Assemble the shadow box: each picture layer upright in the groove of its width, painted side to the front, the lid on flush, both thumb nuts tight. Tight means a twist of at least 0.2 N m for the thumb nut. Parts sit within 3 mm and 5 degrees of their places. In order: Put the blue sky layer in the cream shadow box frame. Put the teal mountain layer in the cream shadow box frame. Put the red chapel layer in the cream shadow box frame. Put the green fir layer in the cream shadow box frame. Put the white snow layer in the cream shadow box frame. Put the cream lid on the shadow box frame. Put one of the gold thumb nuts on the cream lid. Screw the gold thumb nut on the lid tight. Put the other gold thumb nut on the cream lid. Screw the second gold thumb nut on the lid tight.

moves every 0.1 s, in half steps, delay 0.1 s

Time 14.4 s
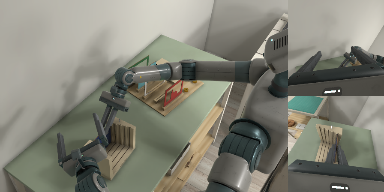C544 R466770467466573441413500550013e565738543 L452705424470511595586459532128e529733308

hold
R502496501
hold
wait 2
R504478501
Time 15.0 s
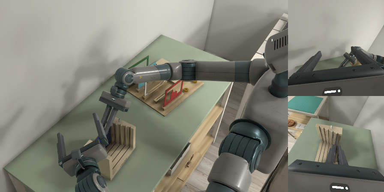C544 R466770467466573441413500550013e565738543 L452705424470511595586459532128e529733308

R504460501
R506452508
R511458520
R523462550500502500500
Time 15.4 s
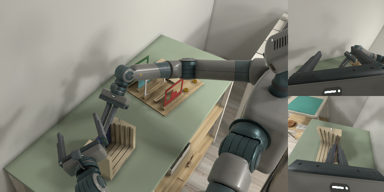C544 R466764468466573441413500550013e565734544 L452705424470511595586459532128e529733308

R536466579498504501517
R548470603498506501500
R555478617498506501500
R556482621498506499500
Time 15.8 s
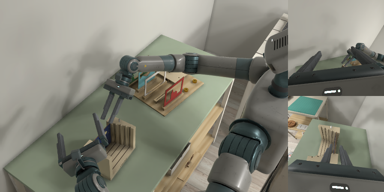C544 R472759482463572441415499552030e573734557 L452705424471511595586459531128e529733308

R555486623498506499500e570508569
R555488623498506499500
R557490624499506502500
R557492624499506502500
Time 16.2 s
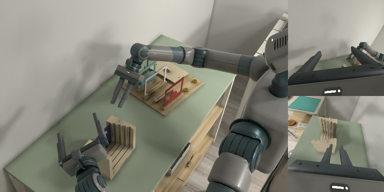C544 R480757501461571442417500555030e583735567 L452705424470511595586459532128e529733308

R557494624498506501500
R556492626498506499500
R557494624498506499500
R557494624500506500500
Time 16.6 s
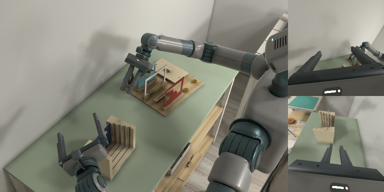C544 R491756525458570443419500559030e600734580 L453705424471511595586459532128e529733308

R557494624499506502500
R557494624498506501500
R556496626498506501500
R555496625498506499500
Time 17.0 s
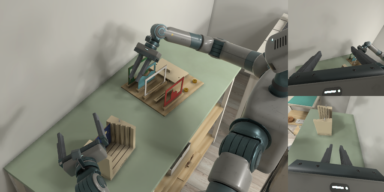C544 R499755544456570444421500561030e610734585 L453705424471511595586459532128e529734308

R555498625500506500500
R556500621500506500500
R554504619499506502500
R549508607499506502500
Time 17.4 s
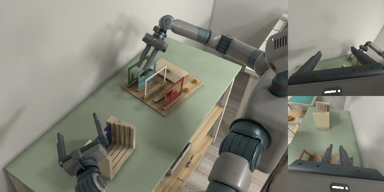C544 R509755569453569445424500565030e623731591 L452705424470511595586459532128e529734308

R543512593499506502500
R535518570500504500500
R525522551500504500500
R515526529
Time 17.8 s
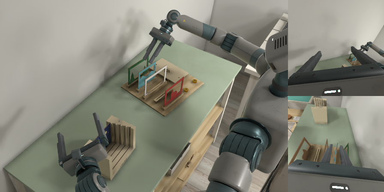C544 R516758584451568446426500567030e628730592 L453705424470511595586459532128e529734308

R507526512
R503520503
R502514499
hold
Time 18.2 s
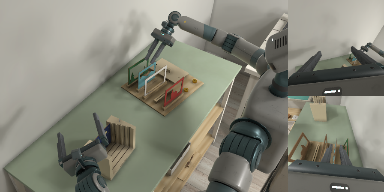C544 R517762587451568446426500567030e628732592 L453705424470511595586459532128e529734308

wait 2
R502498501
hold
R500508500
R499524498
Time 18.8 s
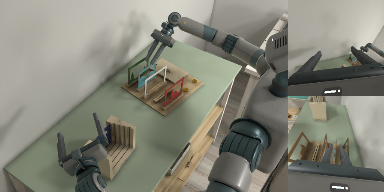C544 R517763587451568446426500568030e628732592 L453705424470511595586459532128e529734308

R497538497
R498542499
R500536500
R502528499500498500500
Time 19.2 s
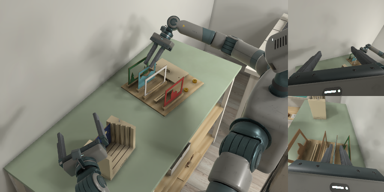C544 R516770587451568446426500567030e628735590 L452705424470511595586459532128e529734308

R502518499
hold
hold
hold
